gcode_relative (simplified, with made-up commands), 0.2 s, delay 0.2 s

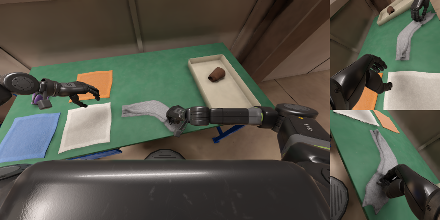R 307 -42 836, 0 1 -100, 70 71 0, 0, tips 17 46 119, 20 60 124, 4 59 124, -13 59 122, -28 60 109. L 361 365 952, 0 -1 -100, -69 72 -1, 46, tips 15 -16 124, 21 -77 125, 4 -77 125, -13 -78 122, -28 -80 109. Base. Head 0 60. Camera 63 2 1407, 48 0 -88, 0 -100 0

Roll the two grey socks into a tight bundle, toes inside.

T1 G91 G1 X0.4 Y0.3 Z0.2
T1 M100 (thumb) 0.2 0.9 -0.2
T1 M100 (middle) -0.3 -1.4 -0.5
T1 M100 (little) 0.9 -1.1 0.0
T2 G91 G1 X0.0 Y0.0 Z0.0 A0.0 B0.0 C0.0 S45.8
